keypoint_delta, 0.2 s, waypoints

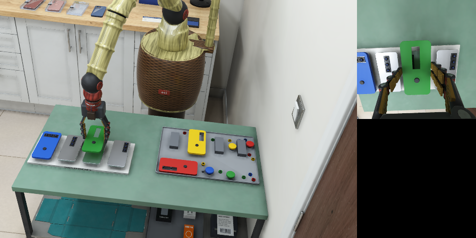R -258 1131 1267, 1 100 0, 100 -1 -6, 82. Base. Camera 1220, 6 62 78, 100 -9 0

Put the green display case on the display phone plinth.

R449500490502500498493502499 B501499500
